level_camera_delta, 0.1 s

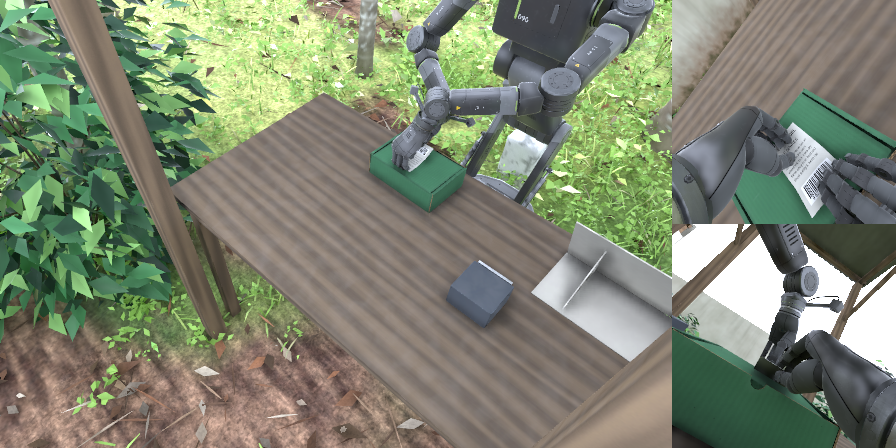R 264 993 1144, -49 43 -76, -24 -90 -35, 0, tips 15 42 124, 20 54 125, 4 52 125, -13 50 121, -28 50 109. L 212 997 1084, 21 96 20, 89 -27 36, 14, tips 15 -33 124, 21 -61 126, 4 -62 125, -13 -62 122, -27 -65 109. Base. Camera 1898, -1 77 64, 100 1 0

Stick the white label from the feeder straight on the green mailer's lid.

R500500500t499506498i501497499m501497499r500500500l500500500 L500501500500500500501t500500500i500500500m500500500r500500500l500500500 B500500500
